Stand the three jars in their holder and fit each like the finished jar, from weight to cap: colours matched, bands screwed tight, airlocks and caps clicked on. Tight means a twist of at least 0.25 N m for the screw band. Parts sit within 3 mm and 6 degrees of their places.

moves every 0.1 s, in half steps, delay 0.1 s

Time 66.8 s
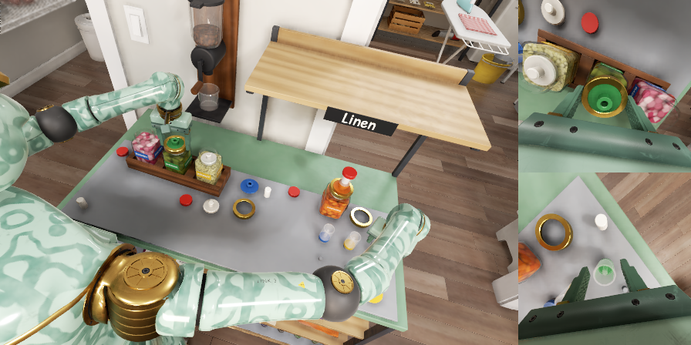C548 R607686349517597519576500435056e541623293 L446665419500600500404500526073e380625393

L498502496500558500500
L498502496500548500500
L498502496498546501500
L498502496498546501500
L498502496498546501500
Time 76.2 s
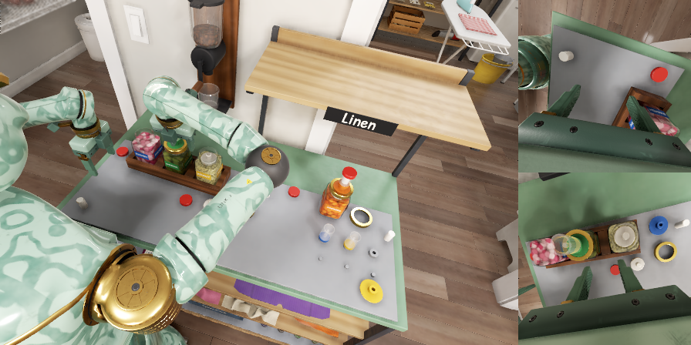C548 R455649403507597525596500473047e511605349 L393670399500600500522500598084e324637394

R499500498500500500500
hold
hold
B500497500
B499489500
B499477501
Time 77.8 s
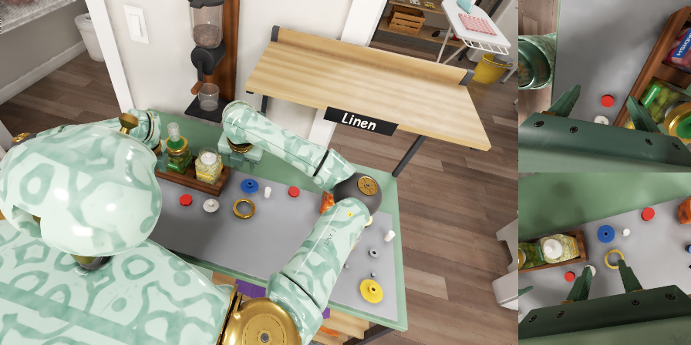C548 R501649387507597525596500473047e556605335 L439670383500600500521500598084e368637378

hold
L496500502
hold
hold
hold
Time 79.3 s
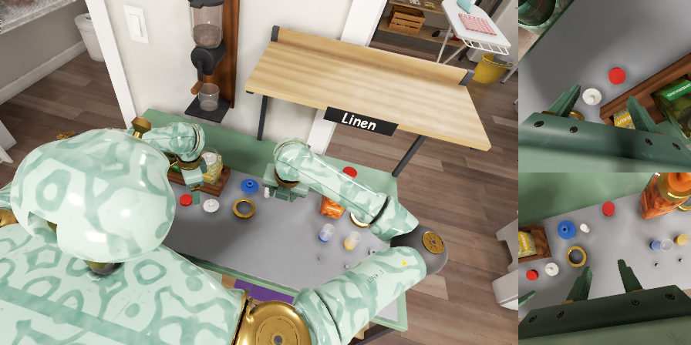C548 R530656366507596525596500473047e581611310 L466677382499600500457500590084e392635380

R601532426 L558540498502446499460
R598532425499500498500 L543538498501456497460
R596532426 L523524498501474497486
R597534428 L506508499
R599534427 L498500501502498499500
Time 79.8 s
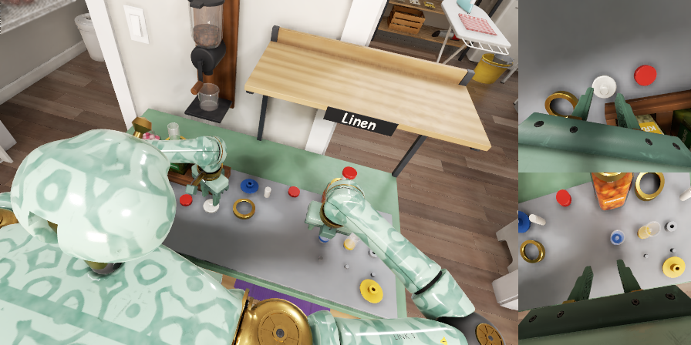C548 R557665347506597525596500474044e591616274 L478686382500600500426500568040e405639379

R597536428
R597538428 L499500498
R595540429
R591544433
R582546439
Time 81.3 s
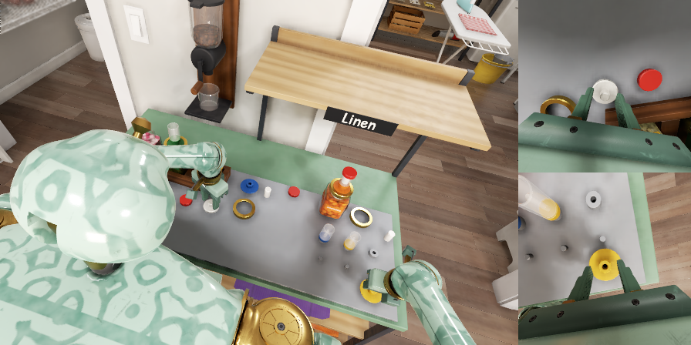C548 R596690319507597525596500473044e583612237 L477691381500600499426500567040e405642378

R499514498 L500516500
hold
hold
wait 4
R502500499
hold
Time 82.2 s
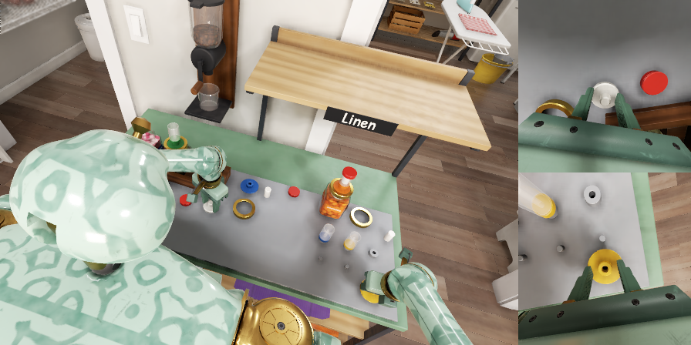C548 R596693319507597525596500473044e584612239 L477694381500600500426500567040e405645377

hold
hold
L497502499500500500460
hold
hold
L500504500
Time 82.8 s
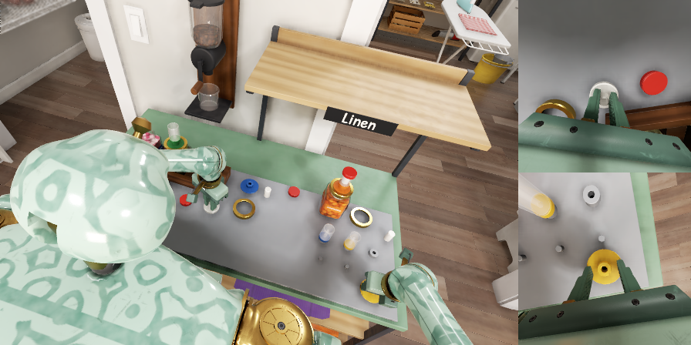C548 R596693319507597525596500473044e584612239 L477694381500600500426500567017e405645377

L500494500
L500480500
L498446501500492500500
L495406502499476498500
L487382510499464498500
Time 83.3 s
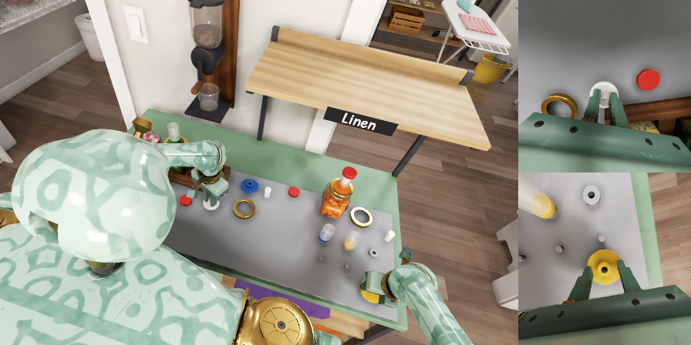C548 R596693319507597525596500473044e584612239 L477686381500600500423500564017e405641378

R500498500 L477374517500460500500
L466374526500458500500
L455380536498458501500
L440390547498458501500
L428402554500458500500
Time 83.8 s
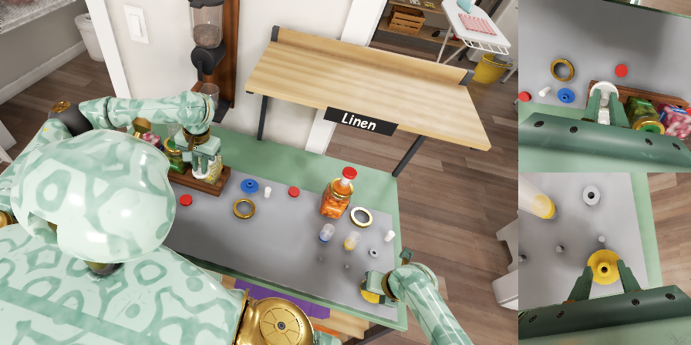C548 R597693319507597525596500473044e584612239 L468654389500600500405500531017e398614383

L418418561500460500500
L408434569498460501500
L402452575498458501500
L397470579500458500500
L397494579502458499500
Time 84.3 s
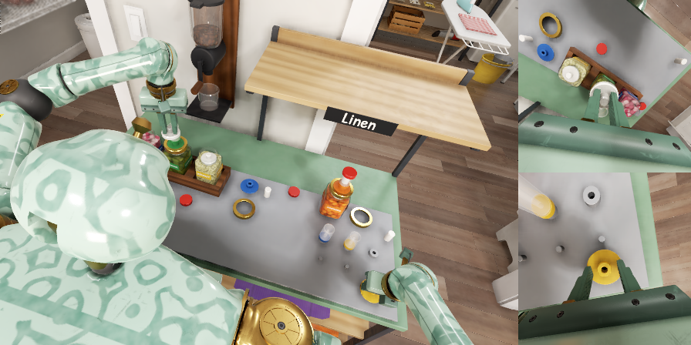C548 R597693319507597525596500473044e584612239 L445637407500600499400500492017e381599380

L399516578501458502500
L406540573501460502500
L420566560501460502500
L441578544501464502500
L468576525503472501500
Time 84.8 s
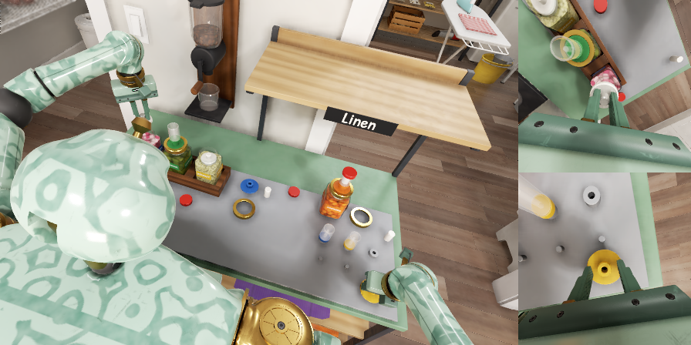C548 R596693319507597525596500473044e584612239 L421647426500600499410500456017e370604378

L487556510503482501500
L496526502
L499504498500498500500
hold
hold
L504510498
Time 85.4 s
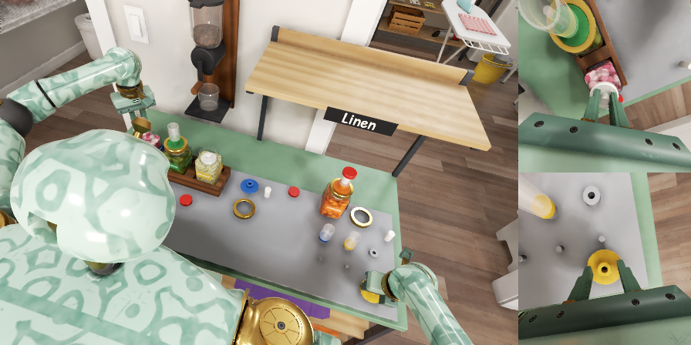C548 R597693319507597525596500473044e584612239 L418656428500600500416500446017e367611377

L507522497
L505536498
L502546499
L499542498
L499528498
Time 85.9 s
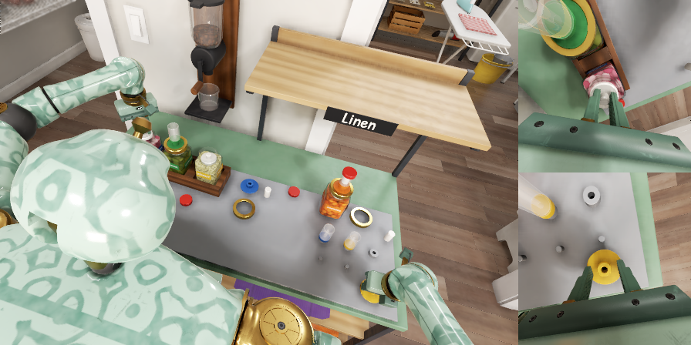C548 R597693319507597525596500473044e584612239 L419664428500600500416500446017e367615378

L500512500
hold
hold
R498500501500500500460 L499500498502500499510
R500500500500500500460 L499500498502500499508
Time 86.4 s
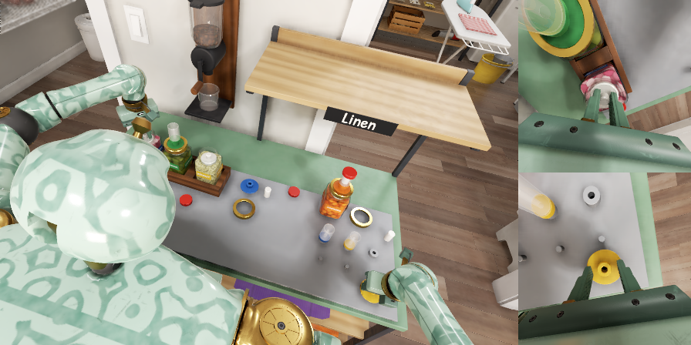C548 R597693319507597525596500473044e584612239 L419667428500600500416500446017e367617377

R499498498500500500462
hold
R500496500 L500496500
R500484500 L500478500
R495468502 L500458500497500499500
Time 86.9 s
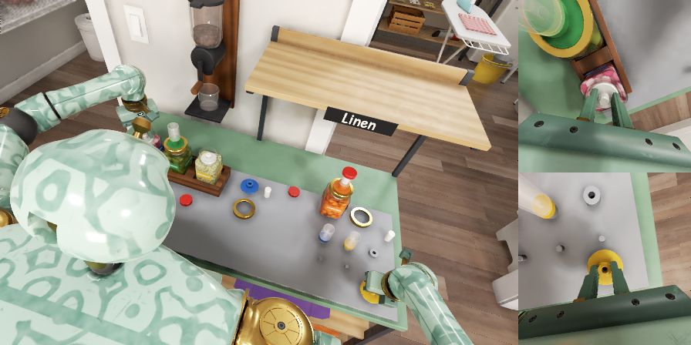C548 R596693319507597525596500473022e584612239 L419667428500600500416500446025e367617377

R468448521 L500442496491500495500
R441434544500502500500 L504436494486500489500
R418440561 L502442495484500489500
R405452571 L500454496485500491500
R400460575501500502500 L501472497
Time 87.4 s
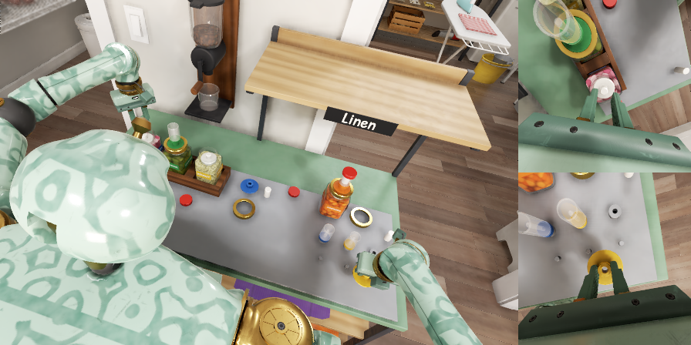C548 R585680328508597525596499472022e585612243 L420653427506599492416500446025e369610378

R397466574 L502490499
R397468574
R396470577500502500500e511514629
R396472577e497506640
R398472576e482500642
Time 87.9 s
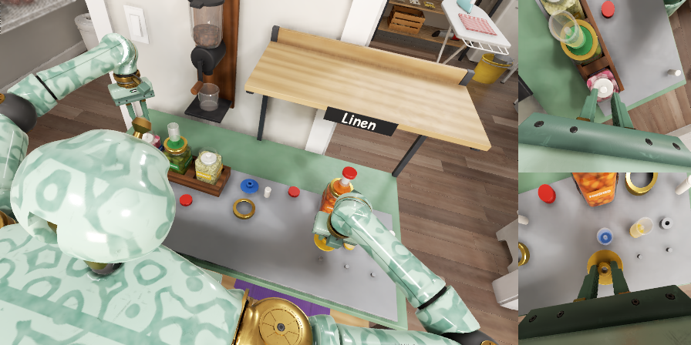C548 R558671348508597525596500471022e591618272 L420650427508599488416500446025e370608378

R396476575501502502500
R396476575
R396476575
R397476574
R397478574503502501500
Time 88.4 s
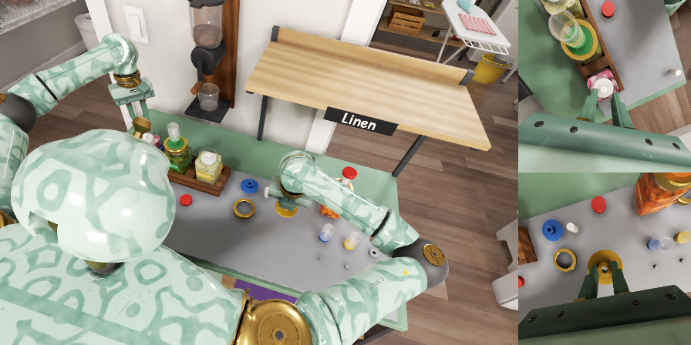C548 R530664369508597524595499470022e582616309 L420650427508599488416500446025e370608378

R396480575
R396480577
R396480577
R397482574
R397484574503502501500
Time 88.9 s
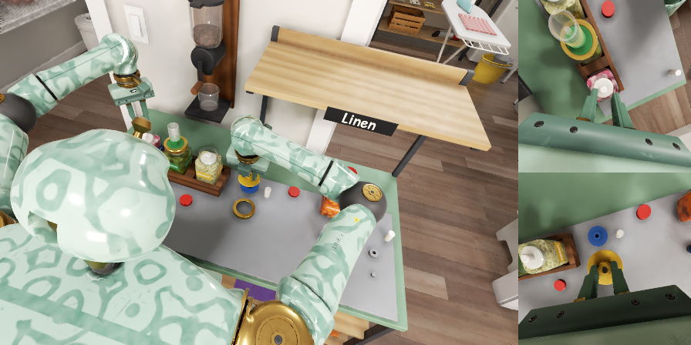C548 R502659389509597524595499469022e558610336 L420650427508599488416500446025e370608378

R400484575e385500551
R407486570e386506540
R421492559
R442496546
R469498525
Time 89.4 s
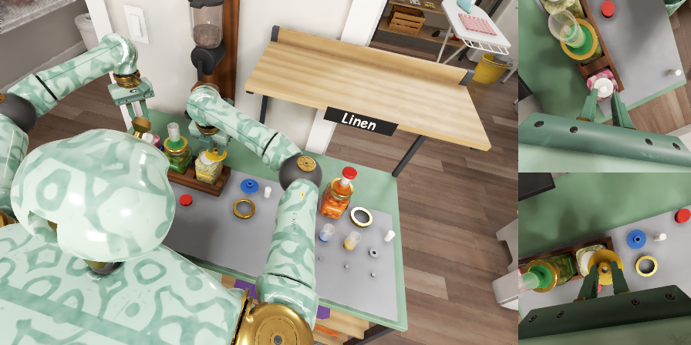C548 R476655408509597524595499468022e527609349 L420650427508599488416500446025e370608378

R491498509
R503500501501500502500
hold
hold
R500498500
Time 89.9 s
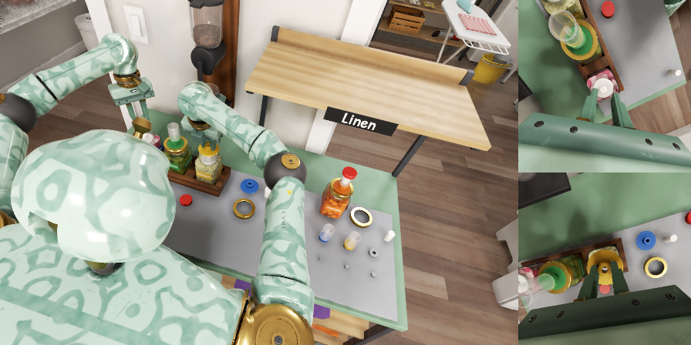C548 R472655411508597525595500468022e522609349 L420650427508599488416500446025e370608378

R500504500509500496500
R498514501525500491500
R498518501529512491500
R499516498520534500500
R498512496510554507500
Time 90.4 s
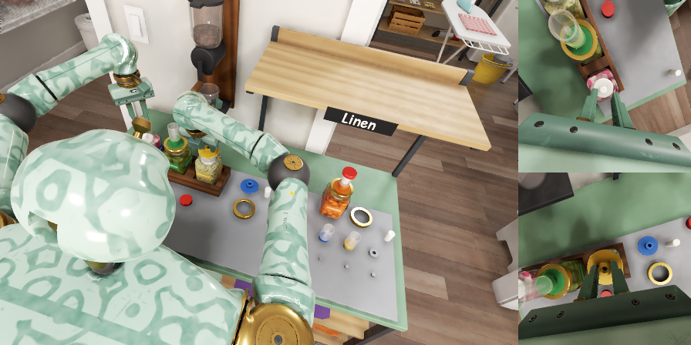C548 R472658412514592537594500465022e524610349 L420650427508599488416500446025e370608378

R498508496505566511500
R499508494499570513500
R499508494491572515500
R500510496485570515500
R502512499478564514500
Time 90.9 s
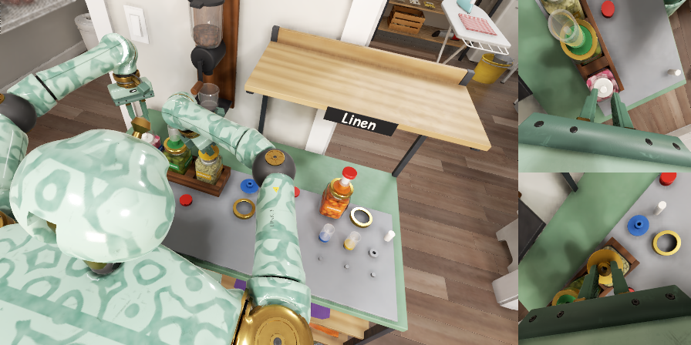C548 R472660411526593527557508418022e513607350 L420650427508599488416500446025e370608378

R502512499479546512500
R502512499489522505500
R503512501496506502500
hold
hold
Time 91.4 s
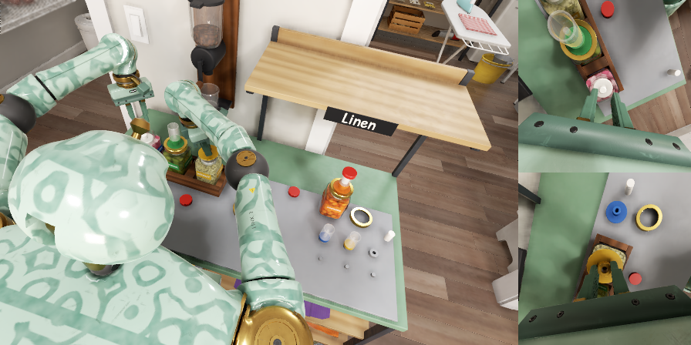C548 R471660411525596508526501404022e501608349 L420650427508599488416500446025e370608378

R504486500
R504464500
R502466499
hold
hold
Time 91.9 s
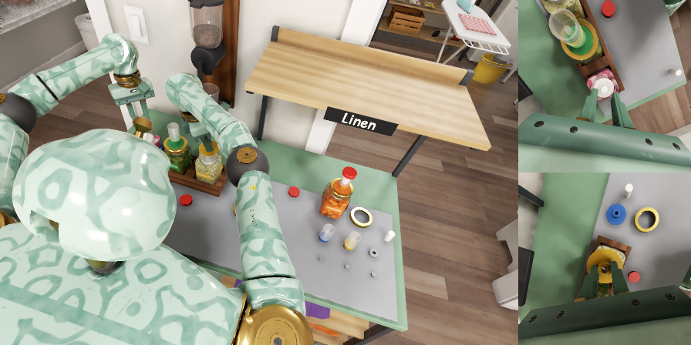C548 R472655412525597507526500403022e501606349 L420650427508599488416500446025e370608378

hold
R497502499496500511500
R497506497492500517500
R499512498497500499500
R499518498505496476500
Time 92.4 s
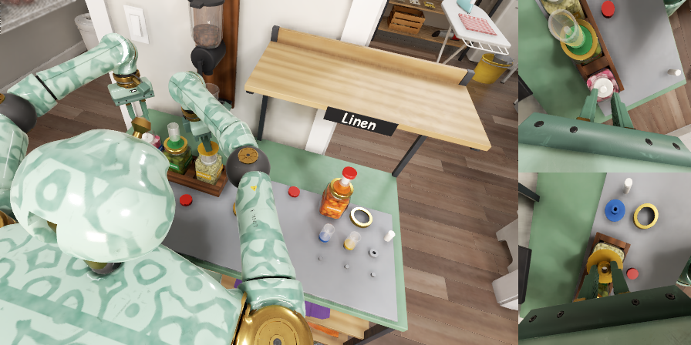C548 R471656411519598504526499403022e502606349 L420650427508599488416500446025e370608378

R497518497504478474500
R497514499498456486500
R499510498493438494500
R497508499488430499500
R495510498485428505500
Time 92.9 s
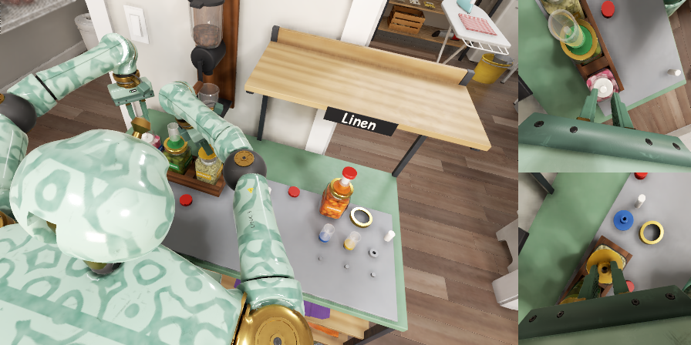C548 R471659411531594512553494415022e502608349 L420650427508599488416500446025e370608378

R497510497485428511500
R500512500485432520500
R504510500488444523500
R504506498493466514500
hold
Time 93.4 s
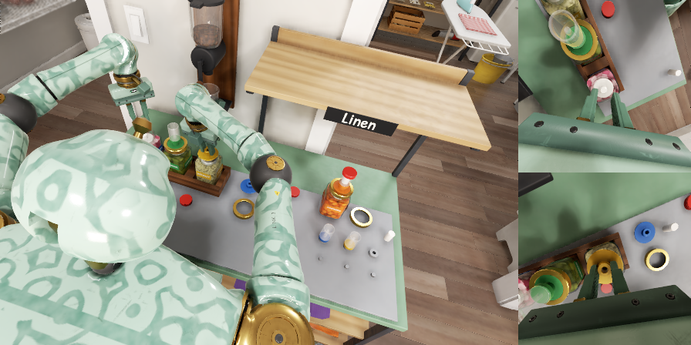C548 R471661411509598515593497463022e516613350 L420650427508599488416500446025e370608378

R500506500498498501500
hold
R500500500500500500500
hold
hold
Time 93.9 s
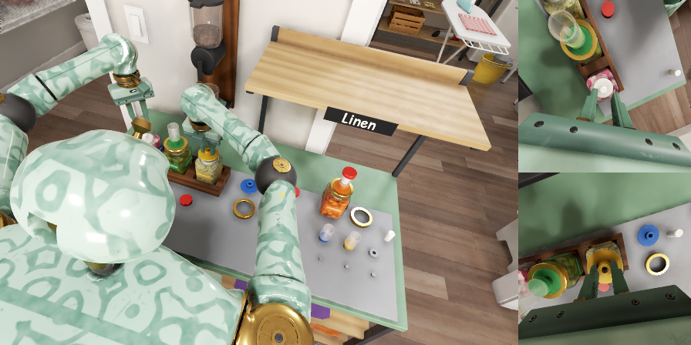C548 R471661411507599515595498468022e517614350 L420650427508599488416500446025e370608378

hold
R502500499500500500512
hold
R500498500 L501498497
R499486498499500503500 L514484487499488498500
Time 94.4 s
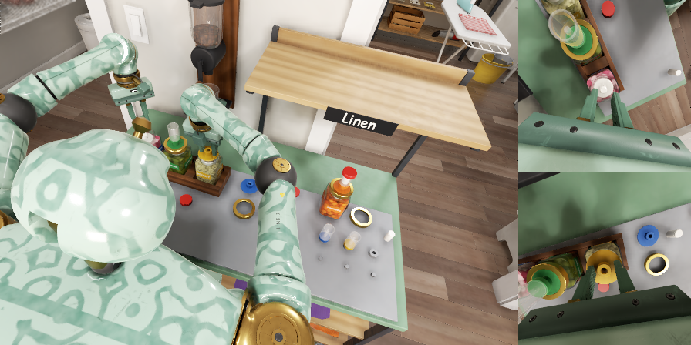C548 R472661411507599515595498468034e517614350 L420650427508599488416500446025e370608378

R499472494500500504500 L532468475499472498500
R514468463502494504500 L558456463497456499500
R534472424503484501500 L583454454497444497500
R565482410502478499500 L601464451497438497500
R591492415499476498500 L609480449497434497510
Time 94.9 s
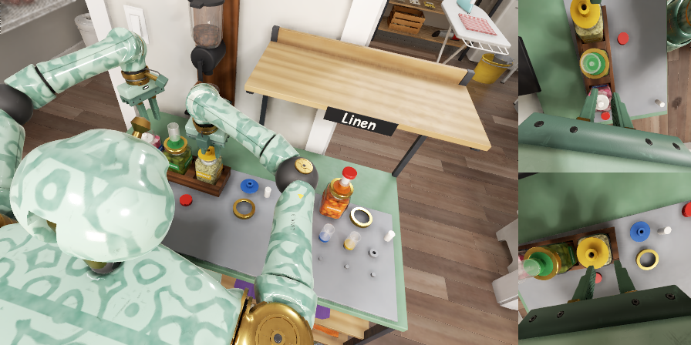C548 R476655401504598517597500476034e528611349 L434641418513599491441500419025e371602378

R606498428499476498500 L612498452498432495500
R612502437500476500530e617520439 L613512454498432495511
R617506443500478500500e610528429 L610524453498432495500
R620508446499478498540e601530422 L609536454498432496500
R620512451499476498530 L602548459500432496500
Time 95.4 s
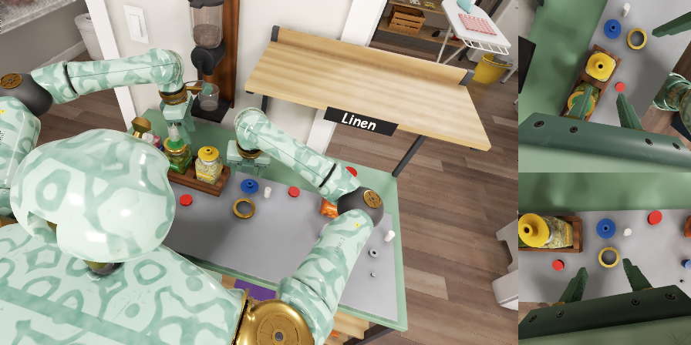C548 R506655384500598520600500497079e561614334 L464644405519598500501500400045e383595379

R620514455499476498500 L599556462502432495500
R621514457500476500500 L597566472502432495500e585496499
R622516459502476499500 L593574483502432495500e601500494
R624520464502478499500 L588580500502432495500e602520492
R624522469502478499500 L582584518502432495500e605532486
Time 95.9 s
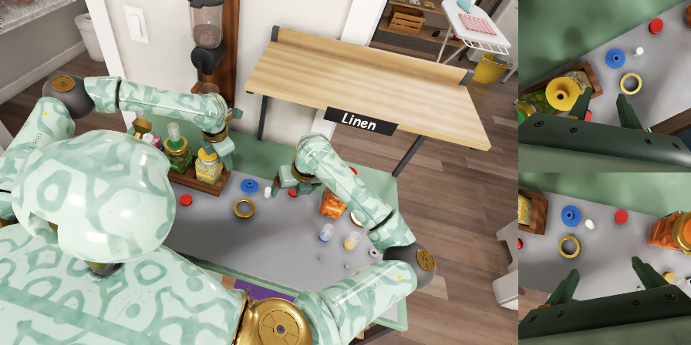C548 R538658372495598521598500520094e582623308 L489661397517598514561500420045e406594380

R622526474502478499500 L573586531503434497500e605546479
R622530478501476497500 L564584535503436497500e602558474
R621534485502476499500 L552572534505446496500
R619538493502476499500 L538558527505458498500
R614546506502476499500 L521536517504474498500
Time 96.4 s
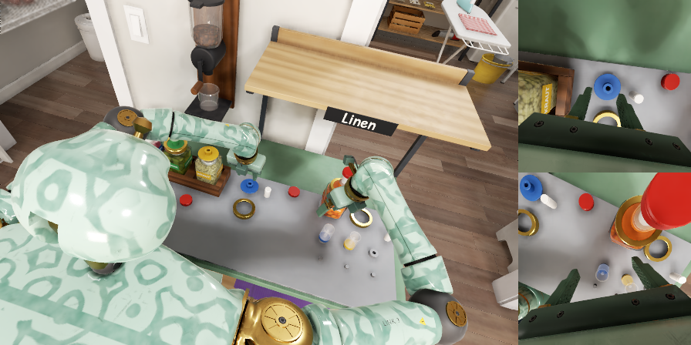C548 R571667367490597521591501541094e589626286 L507682405509597523594500466045e433606373

R607554520502478499500
R597562535502478499500
R584564546502478499500
R565558548502482499500
R547548542504486498500
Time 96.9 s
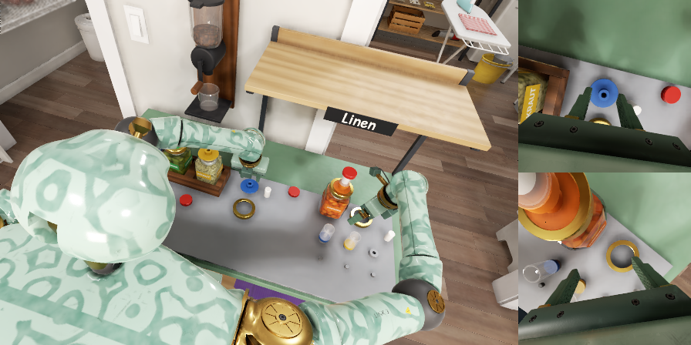C548 R598683375484597519581501559094e586633293 L509686406508597525596499473045e438611371

R525528526504492498500
R507508510
hold
hold
hold
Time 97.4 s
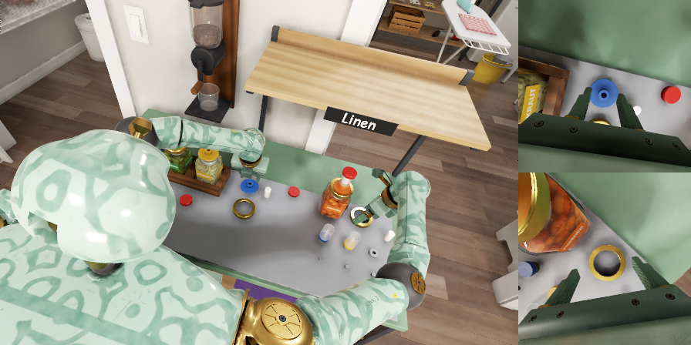C548 R603688379483596520578500563094e582635302 L509686406508597525596499473045e438611371

R498500501
hold
R496500502
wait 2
R497498499
hold
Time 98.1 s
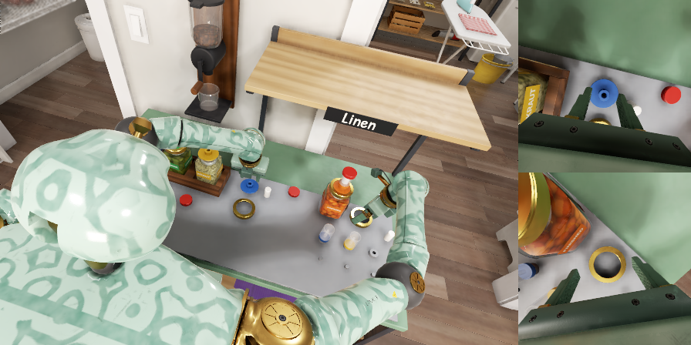C548 R603688380484597520578500563094e582636302 L509686406508597525596499473045e438611371

R500504500 L501506497
R503520503 L501526493501500502500
R504534505499500498500 L500540491
R503534503 L499538494
R500524500 L501526497
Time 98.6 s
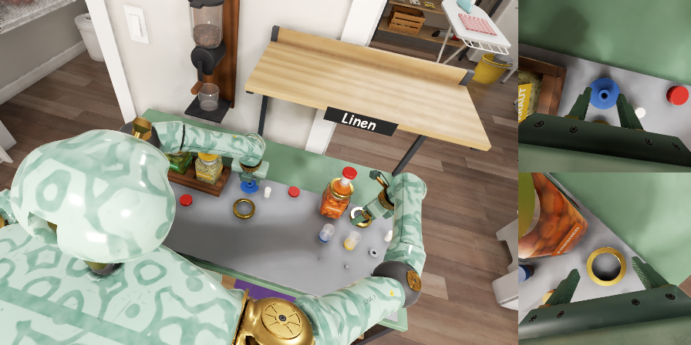C548 R603692381484597520578500563094e581637304 L509691405507597525596500473045e440614370

R499510498 L499510498
hold
hold
hold
hold
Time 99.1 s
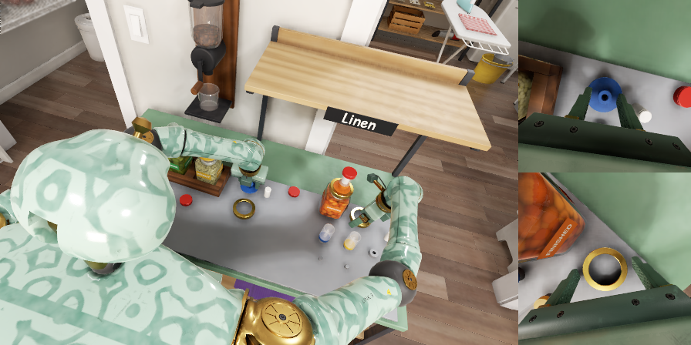C548 R603696381484597520578500563094e580638304 L509694405507597525596500473045e440616370

hold
R501498497
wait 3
R500498500500500500460 L500500500500500500460
R500498500500500500460 L500500500500500500460
R497498499500500500460 L499498498500500500460
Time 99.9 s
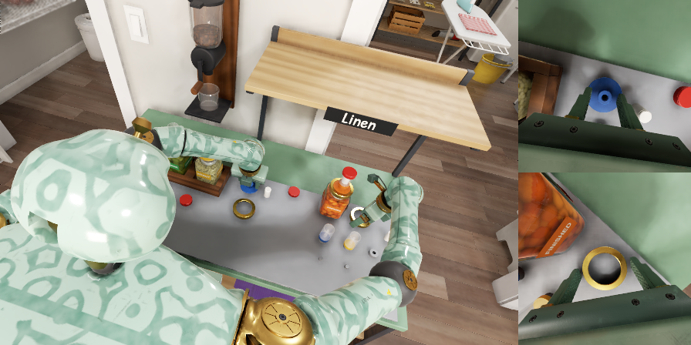C548 R603696380484597520578500563073e580638304 L509694405507597525596500473040e440616370

R497498499500500500490 L499498498
R499492498500500500490 L500492500
R500478500500500500490 L500480500
R499460492 L494462487
R491438471 L480442454e472430515
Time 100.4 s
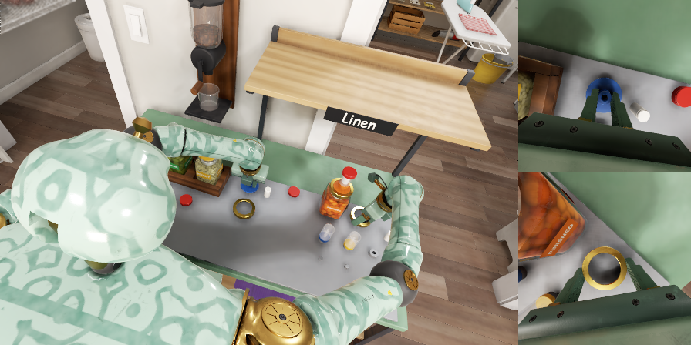C548 R603694381484597520578500563073e581638304 L509692405507597525596500473023e440615370

R481424454 L464430429e452404515
R466424443 L445422426e438402513
R449434444499498503500 L429422440498502501500e430410510
R435442448 L416426459
R426450457 L403432473
